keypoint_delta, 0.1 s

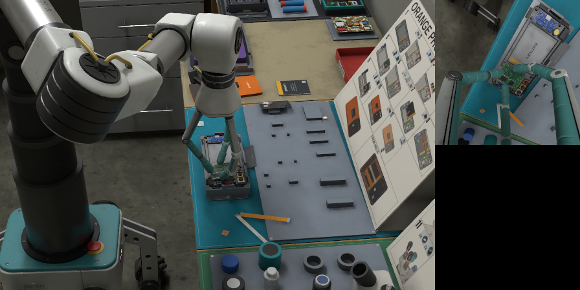R -2 919 1090, 0 100 0, 100 0 9, 27, tips 0 -15 197, 21 6 198, -22 7 199. Base. Camera 958, 0 62 78, 100 0 0

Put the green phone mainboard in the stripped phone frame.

R501504500516499501486499499t500500500i491501498m510499498 B500500500
